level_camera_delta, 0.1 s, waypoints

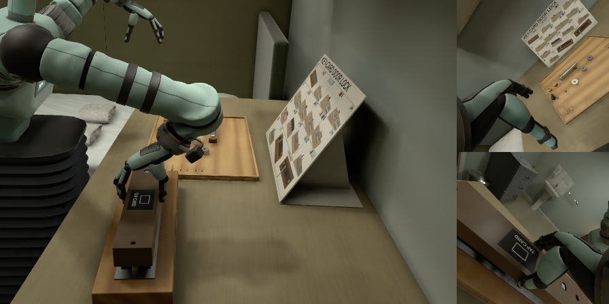R -138 417 692, -2 100 -1, -100 -2 0, 51, tips 8 7 104, 20 70 105, 7 71 104. L -246 242 1329, 0 100 0, -99 0 -12, 81, tips 13 10 103, 18 -89 104, 3 -90 105. Base. Camera 1327, 2 41 91, 100 -5 0

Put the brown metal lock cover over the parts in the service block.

R500502500500500500486t506541489i499481497m499479495 L500500500500500500500 B500500500
